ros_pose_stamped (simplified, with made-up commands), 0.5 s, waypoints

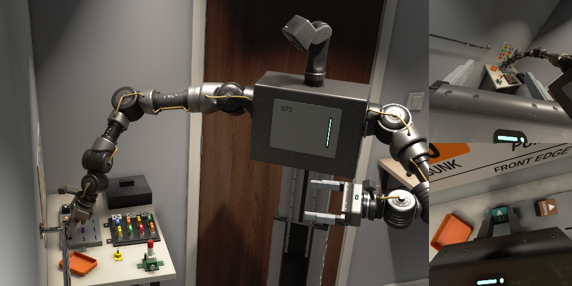R 375 -747 49, 29 -41 -87, -81 -58 0, 29. L 524 95 452, 6 -100 -7, -97 -8 23, 110. Base. Camera 1714 219 1108, -87 -28 -40, -33 94 5
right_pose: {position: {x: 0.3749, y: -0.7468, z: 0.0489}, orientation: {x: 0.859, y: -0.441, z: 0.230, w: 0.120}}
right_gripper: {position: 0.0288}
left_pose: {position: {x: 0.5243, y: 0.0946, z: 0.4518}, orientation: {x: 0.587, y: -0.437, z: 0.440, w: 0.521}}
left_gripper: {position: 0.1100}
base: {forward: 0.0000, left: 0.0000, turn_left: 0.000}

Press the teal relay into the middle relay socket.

right_pose: {position: {x: 0.3228, y: -0.7113, z: 0.0988}, orientation: {x: 0.859, y: -0.441, z: 0.230, w: 0.120}}
right_gripper: {position: 0.0000}
left_pose: {position: {x: 0.5240, y: 0.0950, z: 0.4519}, orientation: {x: 0.586, y: -0.437, z: 0.440, w: 0.521}}
